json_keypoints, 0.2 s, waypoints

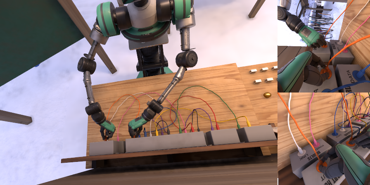R 665 -323 165, 73 -41 -54, 1 80 -60, 1, tips 16 36 124, 17 59 125, 7 45 63, -10 43 56, -22 42 51. L 671 -149 165, 76 -23 -61, 7 96 -27, 1, tips 17 -36 124, 19 -59 125, 7 -45 62, -10 -43 56, -22 -42 51. Base. Camera 750 26 1021, -37 -14 -92, 8 98 -18
{"right": {"points": [576.7, -273.1, 229.9, 664.4, -331.1, 171.2, 664.7, -314.6, 158.9], "thumb": [15.6, 36.4, 123.7], "index": [17.0, 58.6, 125.0], "middle": [6.6, 45.4, 63.0], "ring": [-9.9, 42.9, 55.9], "little": [-21.8, 42.0, 50.6]}, "left": {"points": [579.6, -121.4, 237.5, 671.7, -138.7, 161.7, 670.3, -158.5, 167.4], "thumb": [16.9, -36.4, 123.7], "index": [18.8, -59.0, 125.4], "middle": [6.7, -45.1, 62.4], "ring": [-9.9, -42.7, 56.0], "little": [-22.1, -42.2, 51.1]}, "base": [0.0, 0.0, 0.000]}

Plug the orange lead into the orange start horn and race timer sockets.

{"right": {"points": [576.3, -273.6, 230.1, 664.1, -331.3, 171.2, 664.4, -315.3, 159.3], "thumb": [17.6, 54.4, 116.7], "index": [19.0, 40.6, 117.9], "middle": [6.6, 45.5, 63.1], "ring": [-10.0, 43.1, 55.8], "little": [-22.2, 42.0, 50.3]}, "left": {"points": [579.5, -121.6, 236.6, 671.4, -139.2, 160.8, 670.0, -158.4, 166.2], "thumb": [17.9, -53.4, 117.7], "index": [18.8, -41.0, 118.4], "middle": [6.7, -45.2, 62.3], "ring": [-9.9, -42.8, 55.7], "little": [-22.0, -42.1, 50.2]}}
